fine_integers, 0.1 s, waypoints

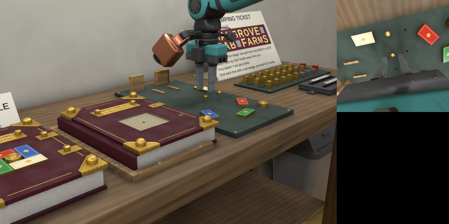R 748 -83 37, -1 0 -100, -100 0 1, 31. Base. Camera 78 704 315, 68 -65 -32, -69 -72 -1
74812,-8257,3665,22245,-22178,-109,3053,0,0,0

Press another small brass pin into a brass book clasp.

74833,-8389,3598,22231,-22168,-48,3053,-19,0,-1
